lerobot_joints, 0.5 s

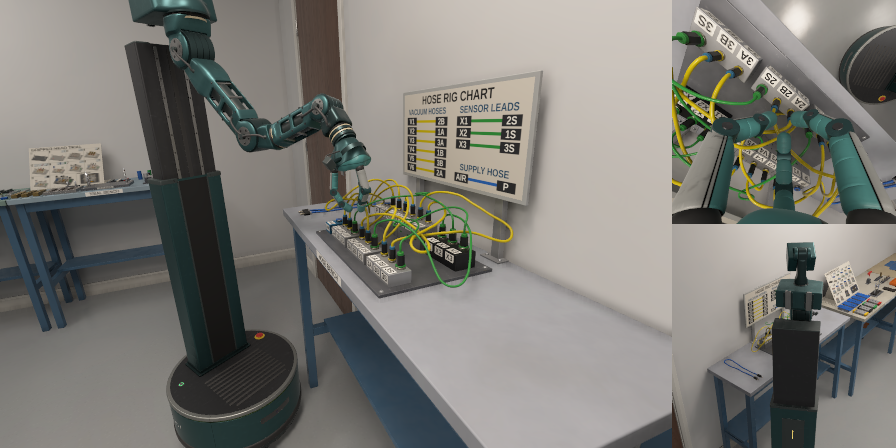R joints -6 37 73 -15 -69 -152, 654 43 1020, 8 7 -99, -94 34 -5, 21, tips 0 -18 152, 16 9 153, -17 10 153. Torso joints 809. Base. Camera 1156 -603 1230, -63 71 -30, 76 65 -6
{"j1.pos": -6.0, "j2.pos": 36.9, "j3.pos": 72.6, "j4.pos": -14.6, "j5.pos": -68.5, "j6.pos": -152.0, "grip.pos": 14, "thumb_x.pos": 0.0, "thumb_y.pos": -18.4, "thumb_z.pos": 152.4, "index_x.pos": 15.7, "index_y.pos": 9.1, "index_z.pos": 152.6, "middle_x.pos": -17.2, "middle_y.pos": 9.9, "middle_z.pos": 152.6, "t1.pos": 809.0, "forward.pos": 0.0, "left.pos": 0.0, "turn_left.pos": 0.0}

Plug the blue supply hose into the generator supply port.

{"j1.pos": -3.0, "j2.pos": 33.2, "j3.pos": 88.0, "j4.pos": -9.1, "j5.pos": -75.1, "j6.pos": -155.2, "grip.pos": 12, "thumb_x.pos": 0.0, "thumb_y.pos": -17.3, "thumb_z.pos": 152.4, "index_x.pos": 15.1, "index_y.pos": 9.1, "index_z.pos": 152.9, "middle_x.pos": -15.4, "middle_y.pos": 8.9, "middle_z.pos": 152.9, "t1.pos": 809.0, "forward.pos": 0.0, "left.pos": 0.0, "turn_left.pos": 0.0}
